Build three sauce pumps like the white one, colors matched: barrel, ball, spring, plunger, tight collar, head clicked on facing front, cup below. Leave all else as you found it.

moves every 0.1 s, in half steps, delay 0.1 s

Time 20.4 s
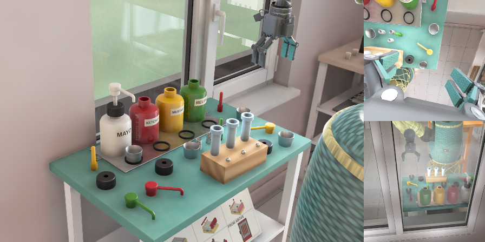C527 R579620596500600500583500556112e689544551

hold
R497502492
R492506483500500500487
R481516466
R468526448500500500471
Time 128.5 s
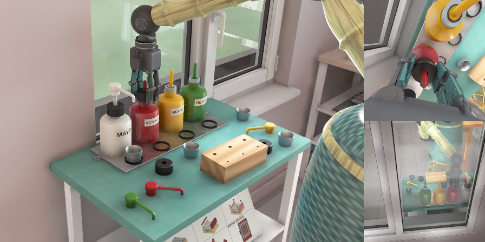C527 R480646580500600500576500435048e589547546

R500500500500610500500
R502500500500610500516e469474450
R500500502500578500500
hold
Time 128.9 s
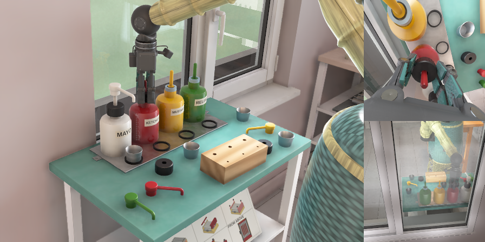C527 R480646580500600500508500400054e582541536

R500500500502472500500
R500500498502420500500e525516537
R500500498500394500500
R500500502500388500500e534530554
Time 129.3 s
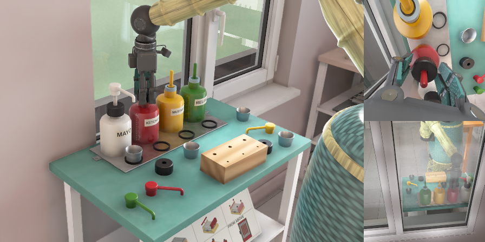C527 R480646580500600501538501407064e583542537

R500500500500390500500
R500498498500390500500e527534549
R500498498500390500500
R500500500500388500500e522536543
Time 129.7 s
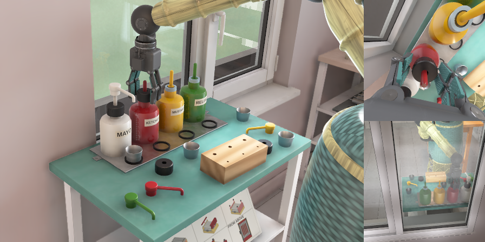C527 R480646580499600500594501465064e590548548

R500500498500388500500
R498502498500390500500e518538540
R498500498500390500500
R500500500500390500500e515538534
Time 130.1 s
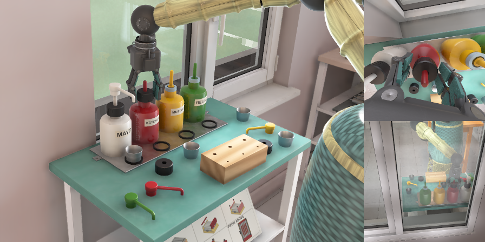C527 R480646580499600500589501545064e594556557

R500500500502390500500
R500500500502388500500e512538529
R500500498500388500500
R500500498500390500500e510536525
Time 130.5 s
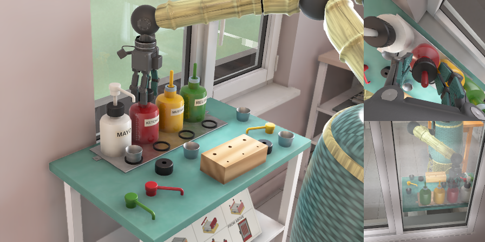C527 R480646580499600500527500596064e597564563

R500498500502392500500
R500500498502392500500e503532520
R498500498500394500500
R500500500500394498500e504534518
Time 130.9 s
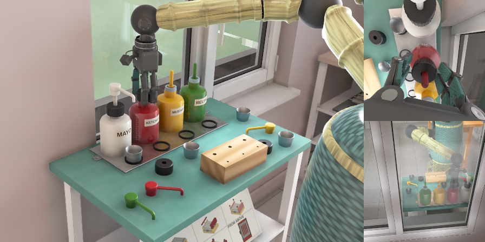C527 R480646580499600500449499586064e599570568

R500498500502394500500
R500500500500396500500e504530516
R500500498500416500479
R500502500500458500500
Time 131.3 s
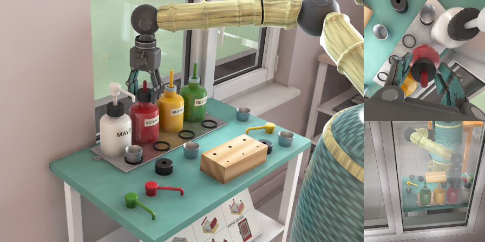C527 R480646580499600500404500527064e600577571

R500500498500510500500
R500498498500562500500e499488494
R500498500500594500500
R500502500500606500493e494474487
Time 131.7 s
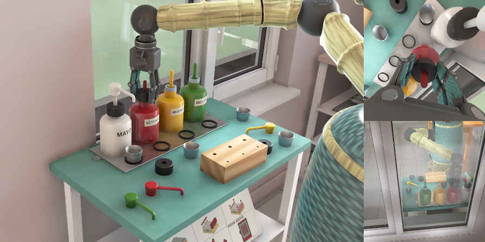C527 R480646580499600500411499545048e600577571

R500500500500606500504
R500500500500606500500e494472483
R500500500500606500500
R502500500500608500500e493470481
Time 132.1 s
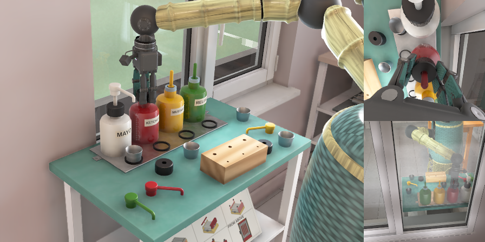C527 R480646580500600500469499595048e599571568

R500498500500610500500
R502500500498612500500e491468477
R502498500498612500500
R502500500500610500500e490466473
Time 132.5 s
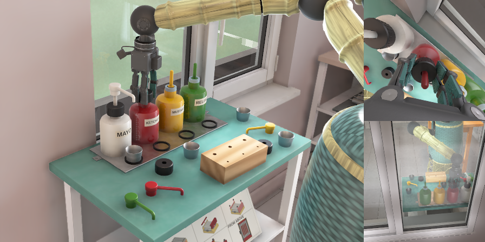C527 R480646580499600500548501588048e597564563

R502498498500610500500
R502500500500610500500e486466470
R502498500500612500500
R502500500500612500500e481466464
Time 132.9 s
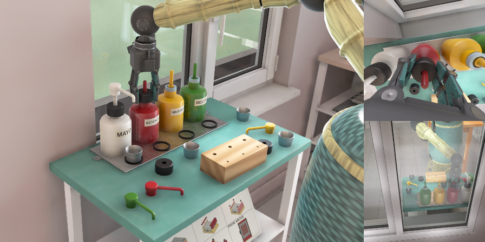C527 R480646580499600500597501525048e594556557

R502498500500610500500
R502500500498610500500e478468461
R502500500500612500500
R502500500500612498500e474470455
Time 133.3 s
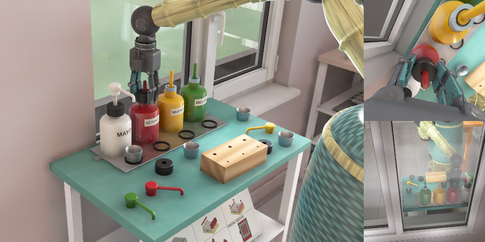C527 R480646580499600500584501445048e590549549

R504500499500610498500
R504498499500610498500e469472450
R504498499500600498500
R504498501500560498500
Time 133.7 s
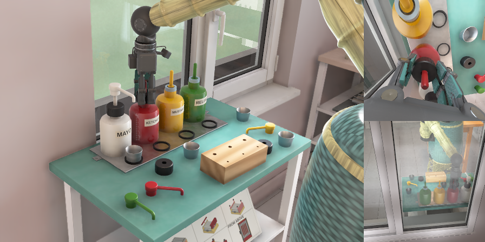C527 R479647580499600500518500402048e584543539

R504498501500522498500
hold
hold
R500498500500500500500
hold
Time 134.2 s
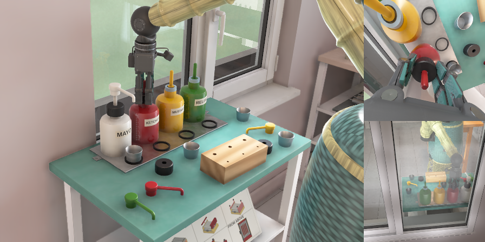C527 R479647580499600500499500400048e581541534

hold
hold
R500500500500500500500
hold
hold
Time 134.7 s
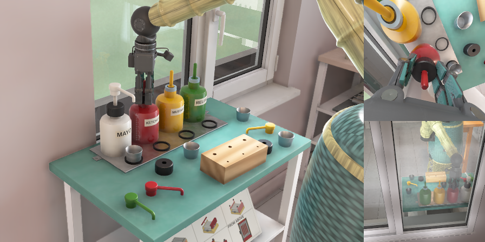C527 R479647580499600500498500400048e581541534

hold
R502498500500496500516
R504498501500486498500
R502498500500448498500
R500500498500410500500e526520545
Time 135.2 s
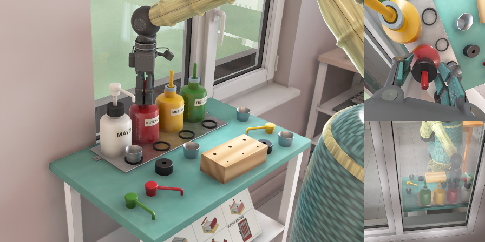C527 R480646580499600500502500400064e581541534

R500500500500392500500
R500500500500390500500e532532552
R498500498500388500500
R498500498500388500500e527534549
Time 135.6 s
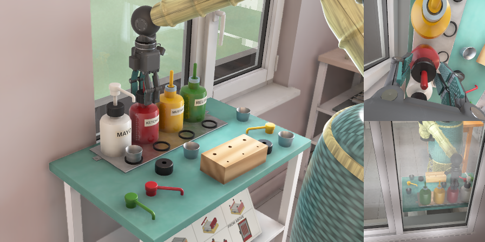C527 R480646580500600500569500427064e587546544

R500498500500390500500
R500500498500390500500e522536541
R500502498500390500500
R498500500500390500500e517538538
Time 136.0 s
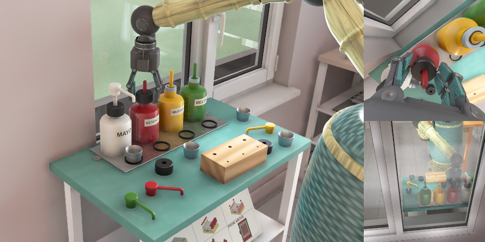C527 R480646580500600500600500501064e592553554

R498498498500388500500
R500500498500388500500e515538532
R500502498502390500500
R500500500502390500500e512536529
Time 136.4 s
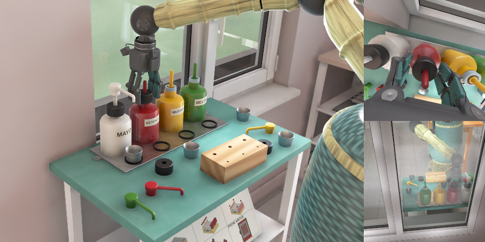C527 R480646580499600500566500575064e596561561

R498498498500390500500
R500500500500390498500e508538525
R500500500500392500500
R500500498500394500500e507532519
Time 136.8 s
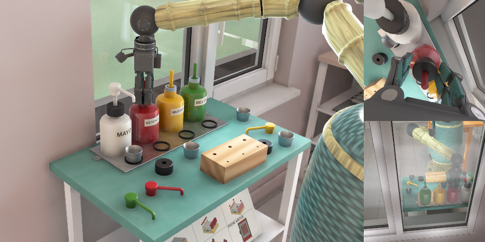C527 R480646580500600500491500600064e598568566

R500500498502394500500
R498500500502394500500e504530516
R498498500500394500500
R500500500500396500478e504528514
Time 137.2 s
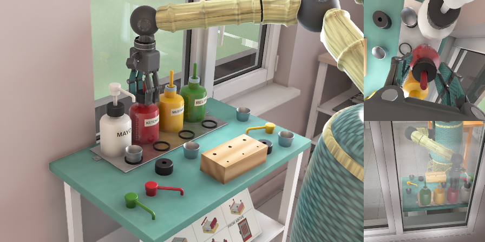C527 R479646580500600501423499563064e599575570

R500500498500426500500
R500500498500472500500
R498500498500528500500e498496498
R498500498500576500500
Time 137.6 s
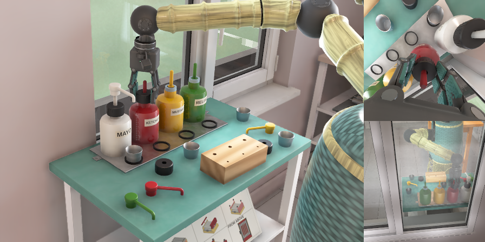C527 R480646580500600500401500517049e600578572

R498500498500600500493e496476486
R500500498500606500500
R500502498500606500500e496472484
R500502498500606500500
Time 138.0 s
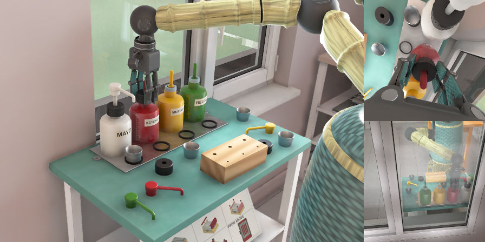C527 R480646580500600500431500573048e599574570

R500502498500608500500e496470482
R500502498500610500500
R500502498500610500500e493468479
R500502498500610500500
